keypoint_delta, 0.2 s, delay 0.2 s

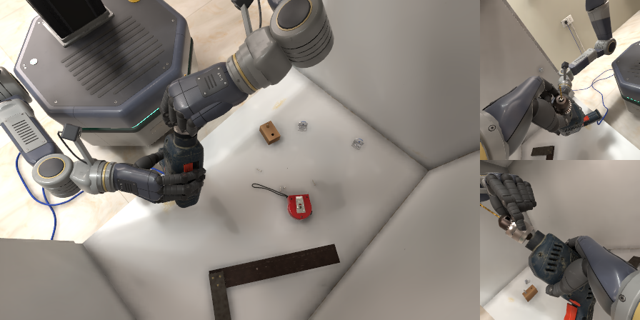R -123 495 171, 72 45 53, 68 -32 -66, 80, tips 15 -2 124, 20 93 125, 4 94 125, -13 94 121, -29 95 107. L -107 390 214, -39 92 -7, 84 39 39, 23, tips 16 -18 124, 16 -68 125, 7 -45 63, -10 -42 56, -22 -41 51. Camera 828, -2 94 33, 100 2 0

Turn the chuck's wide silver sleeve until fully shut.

R504494492492496500481513528t502539499i500478500m500488499r501492500l501498501 L483493495524503497543522522t502471493i504528490m500500500r500499499l500499500
